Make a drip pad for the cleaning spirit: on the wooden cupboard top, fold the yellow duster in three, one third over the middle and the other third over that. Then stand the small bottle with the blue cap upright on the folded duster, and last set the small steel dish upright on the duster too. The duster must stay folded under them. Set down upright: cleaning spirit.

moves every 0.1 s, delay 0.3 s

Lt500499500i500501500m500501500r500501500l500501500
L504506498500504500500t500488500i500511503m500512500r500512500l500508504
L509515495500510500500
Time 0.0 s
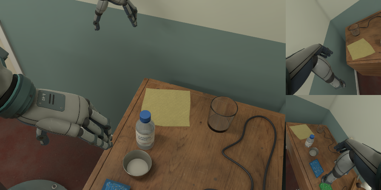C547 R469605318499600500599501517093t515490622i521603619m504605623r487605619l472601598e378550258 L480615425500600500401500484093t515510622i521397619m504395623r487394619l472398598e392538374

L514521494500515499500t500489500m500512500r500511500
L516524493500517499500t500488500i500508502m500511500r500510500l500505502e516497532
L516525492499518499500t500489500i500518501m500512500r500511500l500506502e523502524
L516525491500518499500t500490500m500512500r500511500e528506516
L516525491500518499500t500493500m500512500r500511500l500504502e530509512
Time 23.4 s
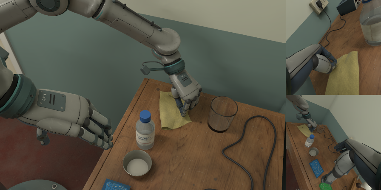C547 R469605318499600500599501516093t515490622i521603619m504605623r487605619l472601598e378550258 L531668385502600497436504577000t517449619i521440622m504454622r487450619l473448607e445575400

L480505505500483500500e487480498
L479507502500482500500t500495497i500505499m500499499r500498500e488482497
L482507498501482500500t499503501i500501500m500497501e489486498
L490506489501484501500t499504501i500500501m500498501e493491493
L498503482500486501500e497496487
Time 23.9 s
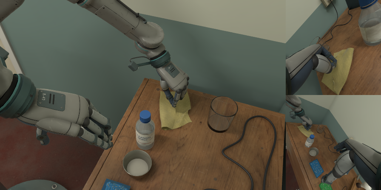C547 R469605318499600500599501516093t515490622i521603619m504605623r487605619l472601598e379550257 L522666392502600498420503560000t516448619i521439622m504453621r488449619l473448607e439564401

L503502480500488500500
L503501484501491500500
L501500492500495500500i500501500
L500500498
hold
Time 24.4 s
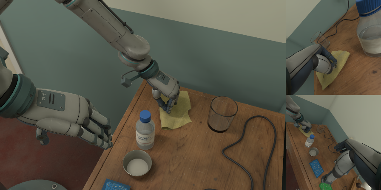C547 R469605318499600500599501516093t515490622i521603619m504605623r487605619l472601598e378550258 L518669386502600498406503534000t516450619i521438623m504452621r488449619l473447607e436560397

hold
L500499500t499503501m500498501r500499500l500499500
L499499500t498510502i500497500m500492501r500493501l499493501
L498498501t498521503i500492501m499485502r500488501l499484501
L498498501t498525502i500489500m499475503r500477501l500481501
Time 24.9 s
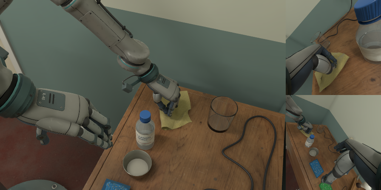C547 R469605318499600500599501517093t515490622i521603619m504605623r487605619l472601598e378550258 L518669384502600498405503530000t516450619i521438623m504452621r488449619l473447607e435560396

L498499501t500519501i500492500m500484500r500483500
L498498501t500511500i500495500m501490499r500491499l501492499
L499492500i500499499m501497499r500498499
L499486500
L499483500
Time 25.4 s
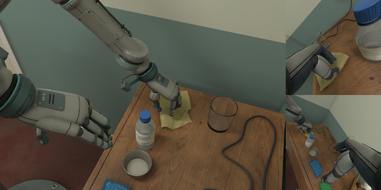C547 R469605318499600500599501516093t515490622i521603619m504605623r487605619l472601598e378550258 L517668384502600499405503530028t515473622i521429624m503430624r487429621l472429608e435559397

L500483500
L501489499
L500496500
hold
hold
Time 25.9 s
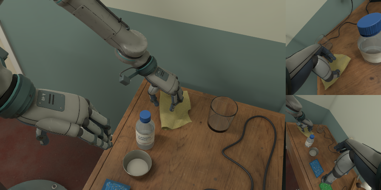C547 R469605318499600500599501516093t515490622i521603619m504605623r487605619l472601598e378550257 L517661384502600498405503530035t515478622i521428623m504428623r487427620l473425608e431555392

L509504499500507500500t500495500i500503500m500504500r500505500l500504500
L518507498500513500500
L522510498500515500500i500503500
L522510498500516500500i499500500
L521509498500516499500t501493498i500502500m500502499e519525503
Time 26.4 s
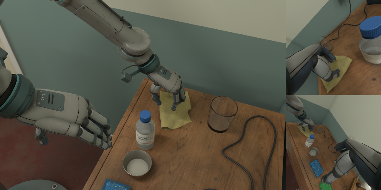C547 R468605318499600500599501516093t515490622i521603619m504605623r487605619l472601598e378550258 L518660384502600498406503534034t515477622i521428623m504428623r487427620l473426608e432556392

L520509498500515499500t500499500i500499500m500501500e517526503
L516511499500512500500t501495499i500502500m500502500e515524506
L511513500500508500500t500503501i500501500m500499500
L507514500500504499500m500499500
L502513500
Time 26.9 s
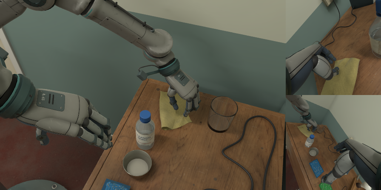C547 R469605318499600500599501516093t515490622i521603619m504605623r487605619l472601598e378550258 L530666382502600498421502561023t515470621i521431623m504432623r487432620l473430608e442569394

L500510499
L499508500
L500505500t500501500
hold
hold
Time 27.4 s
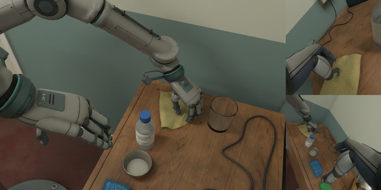C547 R469605318499600500599501516093t515490622i521603619m504605623r487605619l472601598e379550257 L533673382502600498425502566025t515472622i521432623m504432623r487432620l473430608e446576396

hold
L500503501t500498500m500501500r500505500l500505500
L499503501t500491498i500504500m500502500
L499503501t501485496i500507499m500504499
L499503501t501484494i500509498m500505498r500502500l500502500
L499503501499500499500t501488496i500508498m500505499r500502500l500503500
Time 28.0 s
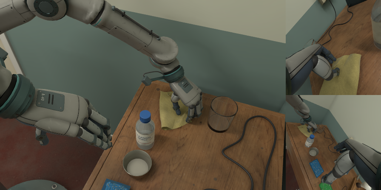C547 R468605318499600500599501516093t515490622i521603619m504605623r487605619l472601598e379550257 L533673382502600499425502566025t516472621i521432623m504432623r487434620l473432608e446577396

Lm500504500r500503500
L499502501
L498502502t500497500i499503500m500502500r500502500l500502500
Lt500496499i499504499m500502499r500502500l499502500
Li500505499m500503500r500502500l499503500
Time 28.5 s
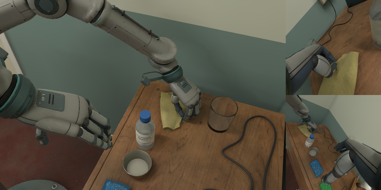C547 R469605318499600500599501516093t515490622i521603619m504605623r487605619l472601598e378550257 L532674383503600498425504566001t516455617i521441621m504438621r487439620l473437608e446576397

Lt501495499i500506499m500503500r500503500l500503500
L499502501t501495498
L499503501500500500500t501494498m500503499
Lt501492497i500508498m500505499r500503500l500503500
hold
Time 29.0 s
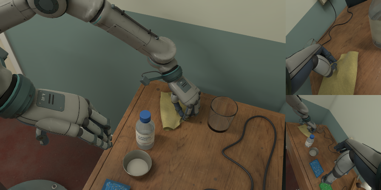C547 R469605318499600500599501516093t515490622i521603619m504605623r487605619l472601598e379550257 L532674383503600498425504566000t516455618i521441622m504440622r487442620l472440608e446576398

hold
Lt501491497i499508498m500505499l500502500
L499503501r500501500
hold
Li500509497r500501500
L499500501500500501500t501490496m501504499r500501500
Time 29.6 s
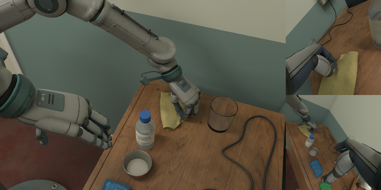C547 R469605318499600500599501516093t515490622i521603619m504605623r487605619l472601598e379550257 L532673383504600497425505566000t517455618i521442622m504442622r487445620l473443607e446576398

L500492502501500502500
L499485504501499503500t500491496
L493484507500496502500
L487488510500492501500
L484492511500490500500e488480499
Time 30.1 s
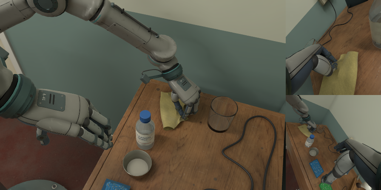C547 R469605318499600500599501516093t515490622i521603619m504605623r487605619l472601598e379550257 L532672384503600498425503566000t517454619i522441622m504443622r487446620l473444607e445575398

L482497508500489500500
L481503504500488500500
L481507500501486500500
L482508498501485501500
L486506493500486501500
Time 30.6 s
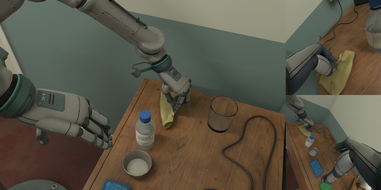C547 R469605318499600500599501516093t515490622i521603619m504605623r487605619l472601598e378550257 L524667388502600498415502552000t517454619i522441622m505443623r487447620l473444607e440566397

L495504487500488500500
L502503483500490500500
L505502483501491500500e501502480
L505500486501494500500
L502500493500497500500
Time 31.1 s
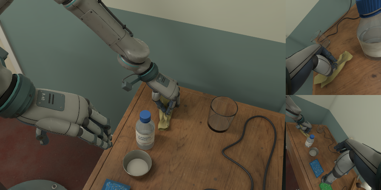C547 R469605318499600500599501516093t515490622i521603619m504605623r487605619l472601598e378550257 L518670385502600499404502529000t517454619i522441622m505443623r487447620l473444607e436560399

hold
hold
hold
hold
hold
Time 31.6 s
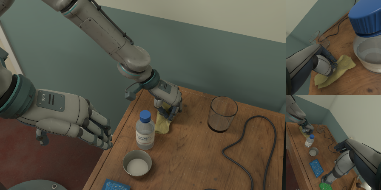C547 R469605318499600500599501516093t515490622i521603619m504605623r487605619l472601598e378550258 L519670380502600499402502521000t517454619i522441622m505443623r487447620l473444607e436561392

hold
L498498496500502500500
L495497491500504500500e497497495
L493498490500504499500e496496493
L491500493500504499500e497496494
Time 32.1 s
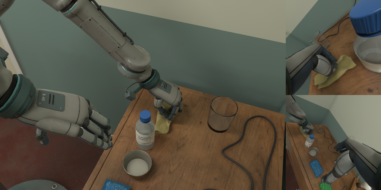C547 R469605318499600500599501516093t515490622i521603619m504605623r487605619l472601598e378550258 L519670380502600499402502522000t517454619i522441622m505443623r487447620l473444607e436561392

L491501496500505500500e497497496
L491502498500504500500e497498498
L494501499500502500500e498498500
L498500500e500499500
Le501500500
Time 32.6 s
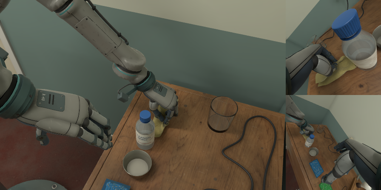C547 R469605318499600500599501516093t515490622i521603619m504605623r487605619l472601598e379550257 L515670376503600499405503530000t517454619i522441622m505443623r487447620l473444607e434559390

L500501500
hold
Lm500504498
L499499500t499499499i499504499m500500499r500495500l499496501
L498499500t498512502i499494501m499491500r500491500l500491501
L498499501t498522503i499487501m500488500r500479501l500484501
L498499501t499522503i500486501m500487501r500484500l500489500
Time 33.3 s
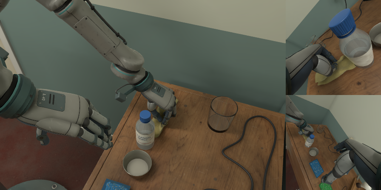C547 R469605318499600500599501516093t515490622i521603619m504605623r487605619l472601598e378550257 L514670376503600499405503531000t517454619i522441622m505443623r487447620l473444607e434558389

L498498501m500491500r500490499l501492500
Ll500494500
L499497501t500502500m500498500
L500494502
L502487503e495494511
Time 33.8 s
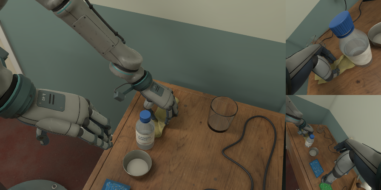C547 R469605318499600500599501516093t515490622i521603619m504605623r487605619l472601598e379550257 L513669376503600499405503531032t515476622i521428623m504429623r487427620l473430608e433557389

L503482505e493492507
L504481506
L503486504
L502492502
hold
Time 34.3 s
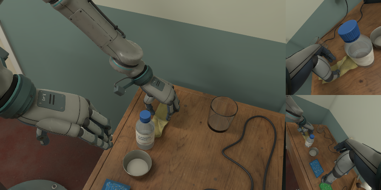C547 R469605318499600500599501516093t515490622i521603619m504605623r487605619l472601598e378550257 L514665377503600499405503531036t515478622i521427623m504427623r487427619l473425608e431555392

hold
hold
L502502498501507502500r500499500
L504503496503514505500
L504504495505516506500
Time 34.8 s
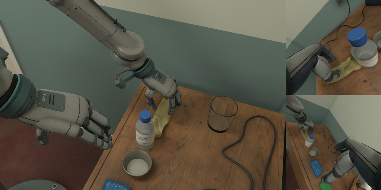C547 R469605318499600500599501516093t515490622i521603619m504605623r487605619l472601598e379550257 L515660379502600499405502531036t515478622i521427623m504427623r487427619l473425608e429553389

L503504495505516505500
L503504496504516505500
L504504496504516506500
L504504496504516506500
L504504495504516505500
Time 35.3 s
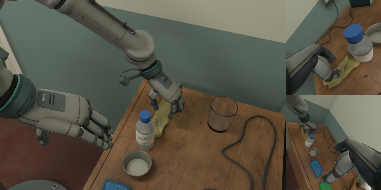C547 R469605318499600500599501516093t515490622i521603619m504605623r487605619l472601598e378550257 L516661377495600506415493551036t515478622i521427623m504427623r487426619l473425608e433558384

L503505495504516505500
L502505496504515505500e509516495
L502505497504513505500
L502507497503511504500
L501509499502506502500
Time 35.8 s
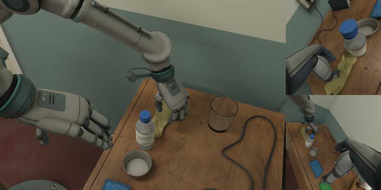C547 R469605318499600500599501516093t515490622i521603619m504605623r487605619l472601598e378550257 L517664375488598516436480574036t515478622i521427623m504427623r487426619l473425608e438566382

L499511501
L498512501
L498511501
L500507500
hold
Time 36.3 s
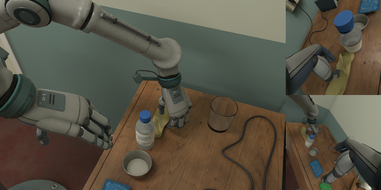C547 R469605318499600500599501516093t515490622i521603619m504605623r487605619l472601598e378550258 L518668375485596523449472582036t515478622i521427623m504427623r487426619l473425608e442572381

L500500500
hold
hold
L497500502
L495499504
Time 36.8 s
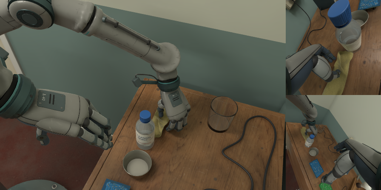C547 R469605318499600500599501516093t515490622i521603619m504605623r487605619l472601598e378550258 L517671375485596523449473582036t515478622i521427623m504427623r487426619l473425608e443573382

L494497505
L494496505
L494495504
L495495504
L495495504
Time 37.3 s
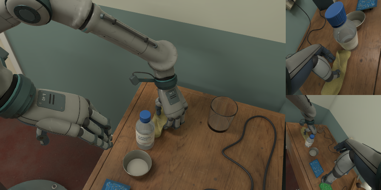C547 R469605318499600500599501516093t515490622i521603619m504605623r487605619l472601598e378550257 L515670377485596523449473582036t515478622i521427623m504427623r487426619l473425608e442571382

L495496504
L497498502
L499499501
hold
hold
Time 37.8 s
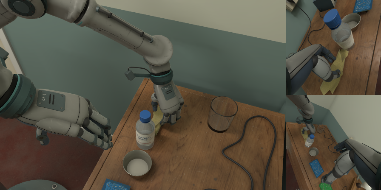C547 R469605318499600500599501516093t515490622i521603619m504605623r487605619l472601598e378550257 L513668379486596523449473582036t515478622i521427623m504427623r487426619l473425608e440568383

L495500499500495500500
L491500499500490500500
L489499498500488500500
L489499498500488500500
L489500498500488500500e491493488
L489501498500488500500
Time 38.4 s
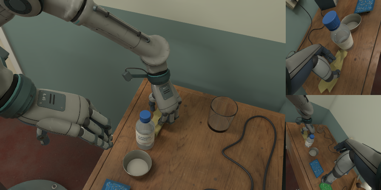C547 R469605318499600500599501516093t515490622i521603619m504605623r487605619l472601598e378550257 L510668379484596522443473578036t515478622i521427623m504427623r487426619l473425608e438565382

L489501498500489501500
L489500499500491500500
L489501500500492500500
L490501501500494500500
L494501501500497500500
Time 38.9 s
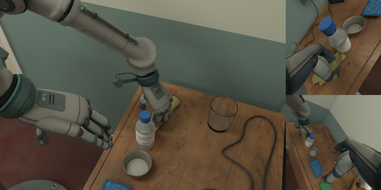C547 R469605318499600500599501516093t515490622i521603619m504605623r487605619l472601598e378550258 L505668377480596518429473564036t515478622i521427623m504427623r487426619l473425608e433561377

hold
hold
L501490501
L502480503500499499500
L507474507497498495500
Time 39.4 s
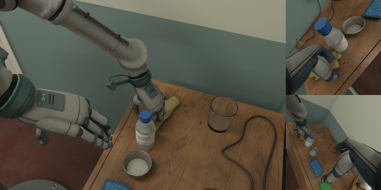C547 R469605318499600500599501516093t515490622i521603619m504605623r487605619l472601598e378550257 L500668377478596516422473556036t515478622i521427623m504427623r487426619l473425608e431559376

L513472511493498490500
L516472514491497488500e493484529
L516475514492497489500
L513480511494498491500
L508487506496498494500
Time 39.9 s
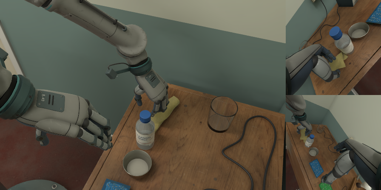C547 R469605318499600500599501516093t515490622i521603619m504605623r487605619l472601598e378550257 L504658380485598511419482556036t515478622i521427623m504427623r487426619l473425608e427553381

L504494503
hold
hold
hold
L508503502499498499500t500506500i500494500m500494500r500494500l500494499
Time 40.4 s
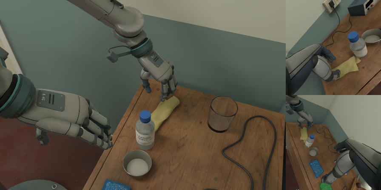C547 R469605318499600500599501516093t515490622i521603619m504605623r487605619l472601598e379550257 L510649385499600500415499553036t515478622i521427623m504427623r487426619l473425608e424549391

L515507504499497498500t500518500i500482499m500482500r500483500l500483496
L518509505499496498500t500518500i500482499m500482500r500483500
L519509505499495497500t500514500m500486500r500487500
L519508505499495497500r500494500l500495498
L518508505499496497500i500498500m500498500
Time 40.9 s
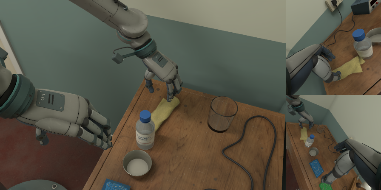C547 R469605318499600500599501516093t515490622i521603619m504605623r487605619l472601598e378550257 L513650386501600500414501551048t515484622i521421623m504421623r487420619l473419607e426551392

L518508505499496498500
L518508505499495498500e511513499
L519508505499495497500
L519508505499495497500
L518508505499495497500
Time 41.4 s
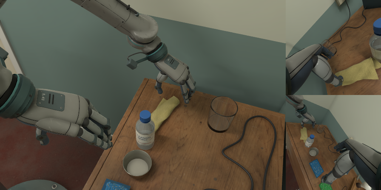C547 R469605318499600500599501516093t515490622i521603619m504605623r487605619l472601598e378550257 L525655388505600498410506543075t515497622i521407622m504407623r487407619l473407603e433557395

L518509505499495497500
L518508505499496498500
L519508505499496498500
L519508505499495497500
L517509505500495497500
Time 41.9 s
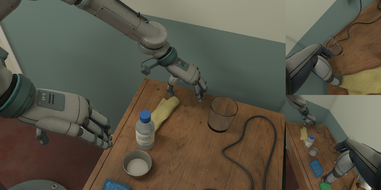C547 R469605318499600500599501516093t515490622i521603619m504605623r487605619l472601598e378550257 L535660391510599496407511534075t515497622i521407622m504407623r487407619l473407603e439564396

L514510504500497498500
L510511502499498499500
L506512502
L502512501500499499500
L500510500e504506501
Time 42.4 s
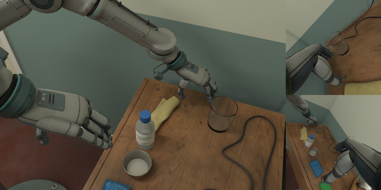C547 R469605318499600500599501516093t515490622i521603619m504605623r487605619l472601598e378550258 L544665394514599496405514527075t515497622i521407622m504407623r487407619l473407603e444572397

L500508500
L500507499
L500507500
hold
hold
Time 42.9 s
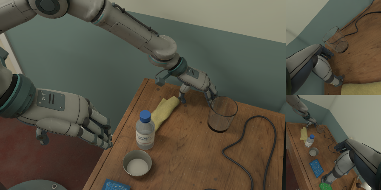C547 R469605318499600500599501517093t515490622i521603619m504605623r487605619l472601598e378550257 L545670394515599496405515526075t515497622i521407622m504407623r487407619l473407603e446577398

hold
L499492501
L497483502
L487480502
L475483500
L467487493499502501500
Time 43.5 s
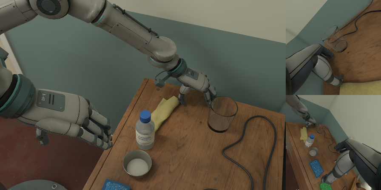C547 R469605318499600500599501516093t515490622i521603619m504605623r487605619l472601598e378550257 L545671394514599496405515526075t515497622i521407622m504407623r487407619l473407603e446577398

L464493484497504502500e482476514
L464498478496505503500
L465502474495505504500
L466503472494506504500
L466503473495506504500
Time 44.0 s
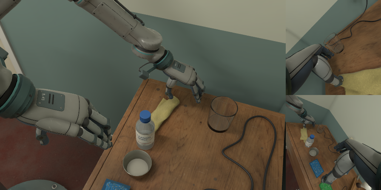C547 R469605318499600500599501517093t515490622i521603619m504605623r487605619l472601598e379550257 L532662391514599494405515528075t515497622i521407622m504407623r487407619l473407603e438563405

L471505477496505503500
L477508482496504503500
L487512489
L495516496
L499516500
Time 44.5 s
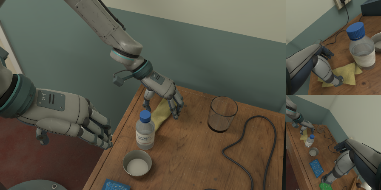C547 R469605318499600500599501516093t515490622i521603619m504605623r487605619l472601598e378550257 L514663377507598484408513536075t515497622i521407622m504407623r487407619l473407603e432557409

L500513500
L500510500
L500508500
L500505500
hold
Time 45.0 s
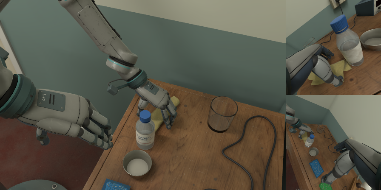C547 R469605318499600500599501516093t515490622i521603619m504605623r487605619l472601598e378550258 L510671374505598482408512538075t515497622i521407622m504407623r487407619l473407603e435560406

hold
hold
L501503498
L501503495
L502503493
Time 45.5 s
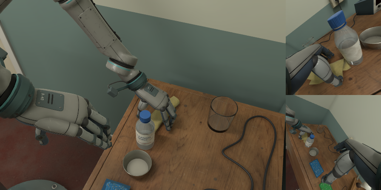C547 R468605318499600500599501517093t515490622i521603619m504605623r487605619l472601598e378550257 L510672374505598482408511538075t515497622i521407622m504407623r487407619l473407603e435560406

L502503493
L501502493
L500502493
L499503493t502500501
L498502494
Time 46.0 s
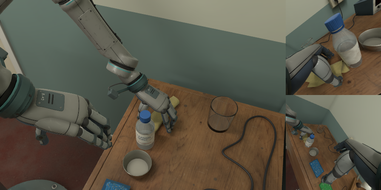C547 R468605318499600500599501516093t515490622i521603619m504605623r487605619l472601598e378550257 L510672372505598482408511538075t514498622i521407622m504407623r487407619l473407603e436561404

Lt503500501
hold
L500503500t503500500
hold
L500501500
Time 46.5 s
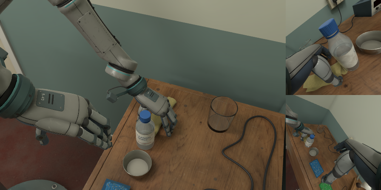C547 R469605318499600500599501516093t515490622i521603619m504605623r487605619l472601598e378550258 L510672369505598482408511538075t514498622i521407622m504407623r487407619l473407603e436560401

L500493500t503500500
L501484501
L501476502t499500500
L500471502
L501465502e482484514
L502459503e478478493
